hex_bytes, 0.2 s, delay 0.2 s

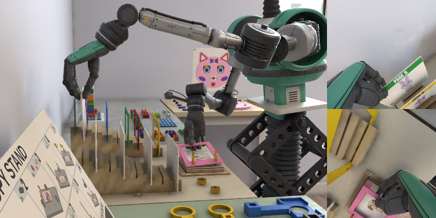R 98 340 1261, 0 35 -94, -9 93 35, 1, tips 16 39 125, 22 56 126, 4 54 125, -13 51 121, -27 52 109. L -199 128 934, -6 100 4, 100 6 2, 0, tips 15 -39 124, 21 -53 125, 4 -51 125, -12 -50 121, -28 -50 109. Base. Camera 391, 0 17 98, 100 -1 0

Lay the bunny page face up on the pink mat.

80D85C799800800800E908007F380080080080080080080080080C80280080D8008BF8C667475B811800FF0800800800800800800800800800800800800800800800800800800
